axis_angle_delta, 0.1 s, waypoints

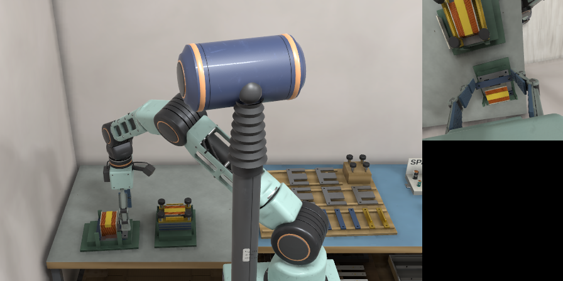R 424 424 84, 0 0 -100, -100 -2 0, 95. Base. Camera -963 244 1170, 85 -4 -52, -6 -100 -1

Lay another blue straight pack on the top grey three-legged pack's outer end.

position: 0.0 0.0 -2.2; rotation: 0.82 -0.55 -0.18 0.1; gripper: 8.6
base: 0.0 0.1 0.0
